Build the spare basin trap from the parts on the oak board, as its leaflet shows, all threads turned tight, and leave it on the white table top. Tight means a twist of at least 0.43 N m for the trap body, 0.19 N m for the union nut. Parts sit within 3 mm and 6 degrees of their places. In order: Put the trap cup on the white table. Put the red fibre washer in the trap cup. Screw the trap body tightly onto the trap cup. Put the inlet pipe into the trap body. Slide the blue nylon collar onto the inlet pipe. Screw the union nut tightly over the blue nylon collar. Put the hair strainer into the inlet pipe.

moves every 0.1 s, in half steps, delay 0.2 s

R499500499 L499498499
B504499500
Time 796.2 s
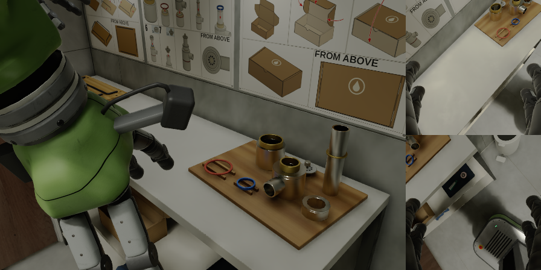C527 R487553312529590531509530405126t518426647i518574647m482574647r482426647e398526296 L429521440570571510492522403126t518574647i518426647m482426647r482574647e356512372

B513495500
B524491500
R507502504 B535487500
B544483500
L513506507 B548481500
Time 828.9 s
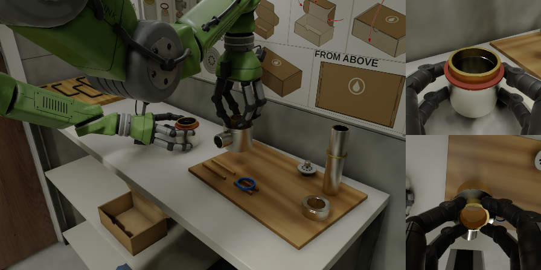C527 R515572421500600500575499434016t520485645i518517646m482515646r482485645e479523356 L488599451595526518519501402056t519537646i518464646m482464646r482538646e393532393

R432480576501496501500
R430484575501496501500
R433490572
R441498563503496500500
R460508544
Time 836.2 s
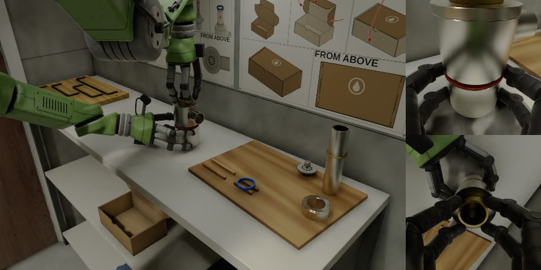C527 R489572451500600500517500599034t520475646i518525647m482522646r482478646e473518376 L488599452595526518519501402056t519537646i518464646m482464646r482538646e393532393

R499498499501398501500m500500501 Li501547480m501547481r501454481
R499498499500396500500r500499501 Li501547480m501547481r501454481
R500498497500396500500 Li501547480m501547481r501454481
R500500497500396500500m500499500 Li501547480m501547481r501454481
R499500499500396500500 Li501547480m501547481r501454481
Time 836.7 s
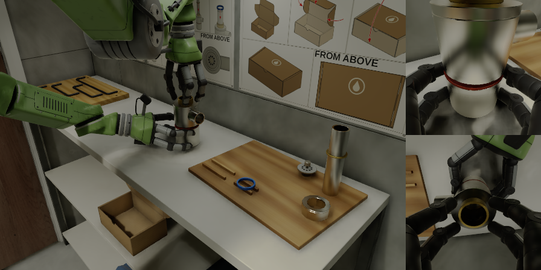C527 R489572452500600500427500569037t519473646i518526647m482526647r482474647e473517376 L488599452595526518519501402056t519537646i518464646m482464646r482538646e393532393

R499498499500396500500 Li501547480m501547481r501454481
R499496499500396500500e501500504 Li501547480m501547481r501454481
R500498497500398500500 Li501547480m501547481r501454481
R500498497500398500500 Li501547480m501547481r501454481
R499498496500396500500 Li501547480m501547481r501454481
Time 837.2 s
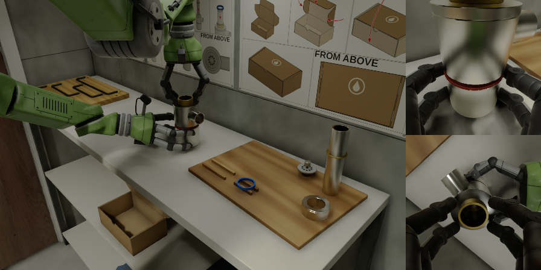C527 R489572452500600500403500477037t519473646i518526647m482526647r482474647e473517376 L488599452595526518519500402056t519537646i518464646m482464646r482538646e393533393

R499500496500396500500 Li501547480m501547481r501454481
R499500499501396501500 Li501547480m501547481r501454481
R499498499501396501500 Li501547480m501547481r501454481
R499498496500398500500 Li501547480m501547481r501454481
R499498496501398499500 Li501547480m501547481r501454481
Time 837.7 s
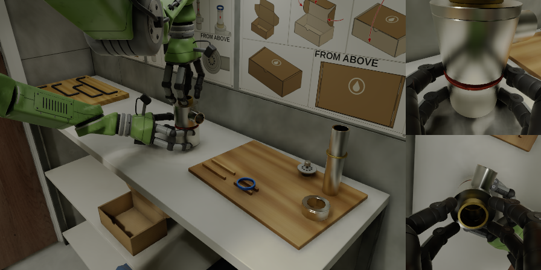C527 R489572452499600500467499406037t519473646i518526647m482526647r482474647e473516376 L488599452595526518519501402056t519537646i518464646m482464646r482538646e393533393

R500498497501396501500 Li501547480m501547481r501454481
R500498497500396500500e503500503 Li501547480m501547481r501454481e503498503
R500498497501396499500 Li501547480m501547481r501454481
R500500497501396501500 Li501547480m501547481r501454481
R500500497500398500500 Li501547480m501547481r501454482
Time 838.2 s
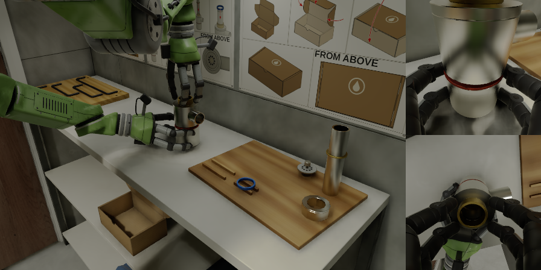C527 R489572451500600500560500420037t519473646i518526647m482526647r482474647e473515376 L488599452595526518519501402056t519537646i518464646m482464646r482538646e393533393

R500500497500398500500 Li501547480m501547481r501454482
R501500499500396500500 Li501547480m501547481r501454481
R501502499500402500500 Li501547480m501547481r501454481
R500502497501416501500 Li501547480m501547481r501454481
R500500497501440501500 Li501547480m501547481r501454482
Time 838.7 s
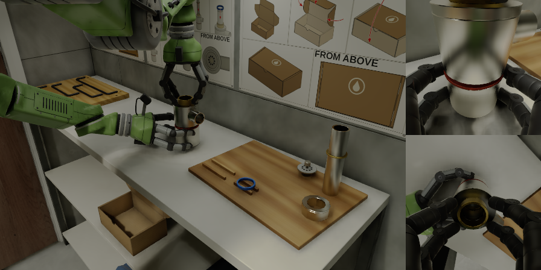C527 R489573451500600499600500505037t519473646i518526647m482526647r482474647e473513376 L488599452595526518518501402056t519537646i518464646m482464646r482538646e393533393

R500500497500470500500 Li501547480m501547481r501454482
Li501547480m501547481r502454481
Li501547480m501547481r502454481
Li501547480m502547481r502454481
Rt499504501i500495500m500494500r500506500 Li501547480m502547481r502454482
R499498499501502499500 Li502547480m502547481r502454482
Rt500504501i500495500r500506500 Li502547480m502547481r502454481
